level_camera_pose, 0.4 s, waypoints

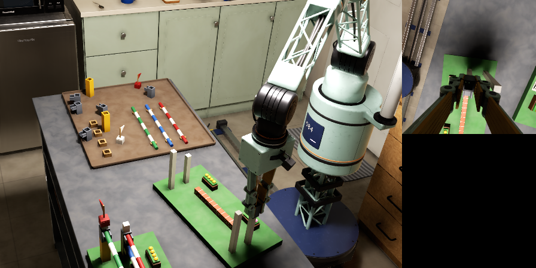R 234 952 1017, 0 100 0, -81 0 -59, 23. Base. Camera 1122, 5 58 82, 100 -9 0
R558738504500600500419500441023 B500500500

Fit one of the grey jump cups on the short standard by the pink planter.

R558751504500600500419500441014
